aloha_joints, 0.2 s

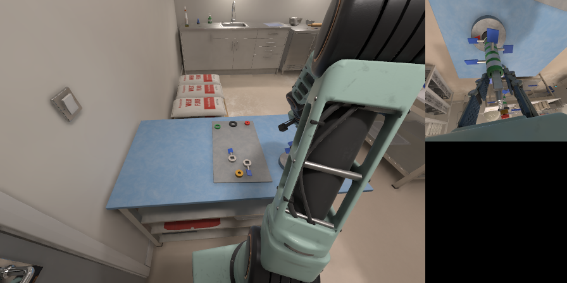R joints 23 17 -9 116 -46 28 79, 442 -360 209, 18 -54 -82, 95 32 0, 40. Torso joints 340. Base. Camera 0 123 679, 70 -10 -71, -15 -99 0
[0.393, 0.294, -0.150, 2.023, -0.806, 0.484, 1.377, 0.29, 0.340, 0.000, 0.000, 0.000]

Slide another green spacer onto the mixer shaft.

[0.392, 0.294, -0.150, 2.023, -0.806, 0.484, 1.377, 0.22, 0.340, 0.000, 0.000, 0.000]
